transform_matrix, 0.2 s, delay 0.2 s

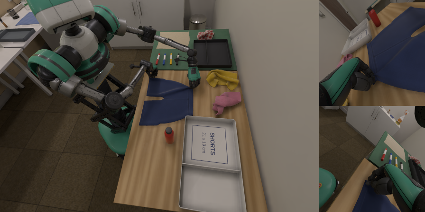R 276 232 26, 1 -5 -100, -26 96 -5, 0, tips 16 59 116, 24 47 122, 4 50 123, -12 50 122, -28 52 109. L 583 229 23, 1 -5 -100, -42 91 -5, 0, tips 16 -48 120, 15 -61 126, 4 -54 124, -12 -51 122, -27 -53 109. Base. Camera 734 -510 876, -29 50 -82, 93 37 -10
right matrix: -0.965 -0.263 0.012 0.276 -0.263 0.964 -0.047 0.232 0.001 -0.048 -0.999 0.026; gripper: 0.000; thumb: 0.016 0.059 0.116; index: 0.024 0.047 0.122; middle: 0.004 0.050 0.123; ring: -0.012 0.050 0.122; little: -0.028 0.052 0.109
left matrix: -0.909 -0.416 0.012 0.583 -0.416 0.908 -0.054 0.229 0.012 -0.054 -0.998 0.023; gripper: 0.000; thumb: 0.016 -0.048 0.120; index: 0.015 -0.061 0.126; middle: 0.004 -0.054 0.124; ring: -0.012 -0.051 0.122; little: -0.027 -0.053 0.109
base: 0.000 0.000 0.000

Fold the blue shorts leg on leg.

right matrix: -0.964 -0.267 0.009 0.276 -0.267 0.963 -0.048 0.229 0.005 -0.049 -0.999 0.042; thumb: 0.019 0.073 0.107; index: 0.020 0.037 0.117; middle: 0.004 0.044 0.121; ring: -0.012 0.049 0.122
left matrix: -0.909 -0.416 0.007 0.583 -0.416 0.908 -0.052 0.226 0.015 -0.050 -0.999 0.033; thumb: 0.020 -0.072 0.106; index: 0.020 -0.036 0.116; middle: 0.005 -0.046 0.121
